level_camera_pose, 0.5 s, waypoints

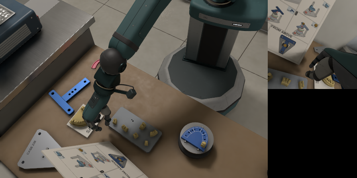R -171 750 320, 10 98 -14, -82 0 -58, 6, tips 15 31 125, 16 61 126, 6 44 74. Camera 797, -8 85 52, 100 9 0
R457687330510598486418500442006t500500500i500500500m500500500

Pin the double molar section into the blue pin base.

R458695330510598486418500442000t500506498i500493498
